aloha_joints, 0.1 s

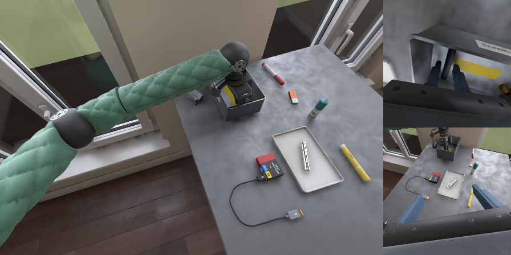R joints -19 73 40 120 -69 66 -44, 609 -519 245, 53 62 -58, 83 -51 22, 110. L joints 74 8 -70 69 74 -88 2, 912 -159 28, 3 -23 -97, 82 57 -10, 27. Torso joints 548. Camera 441 -154 604, 48 21 -85, 30 -95 -6
[1.291, 0.141, -1.214, 1.207, 1.289, -1.535, 0.031, 0.25, -0.331, 1.274, 0.702, 2.097, -1.209, 1.155, -0.776, 1.00, 0.548]

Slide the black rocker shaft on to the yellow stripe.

[1.298, 0.139, -1.237, 1.206, 1.242, -1.543, 0.113, 0.17, -0.331, 1.273, 0.702, 2.097, -1.209, 1.156, -0.776, 1.00, 0.548]
